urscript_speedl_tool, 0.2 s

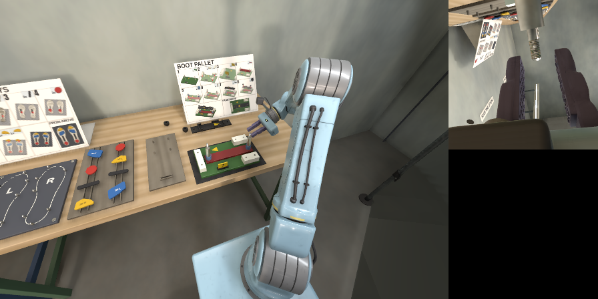R 110 467 554, -83 46 -30, 34 0 -94, 26. Camera 1448, 0 73 69, 100 0 0

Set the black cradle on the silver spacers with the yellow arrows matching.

speedl(in_tool([-0.116, -0.079, -0.014, 0.01, 0.34, -0.01]), a=5)
rq_move(150)
